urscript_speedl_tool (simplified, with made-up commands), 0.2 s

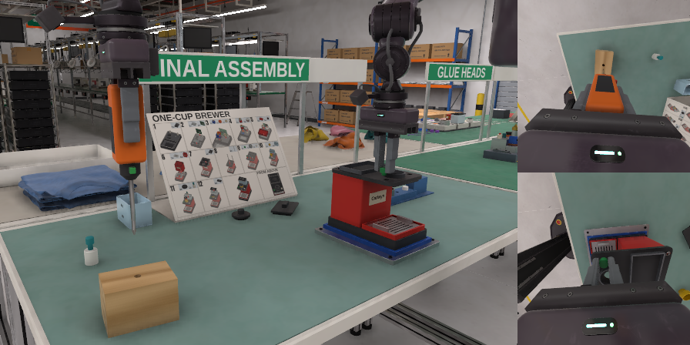R 263 186 856, 1 100 0, -61 0 79, 16. L -183 82 590, 0 100 0, -45 0 89, 42. Base. Camera 374, 0 23 97, 100 -1 0

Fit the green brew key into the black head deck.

right: speedl(in_tool([-0.004, 0.004, 0.003, 0.00, 0.00, 0.00]), a=5)
right: rq_move(237)
left: speedl(in_tool([-0.004, 0.006, -0.003, 0.00, 0.00, 0.00]), a=5)
left: rq_move(181)
set_base([0.000, 0.000, 0.00])
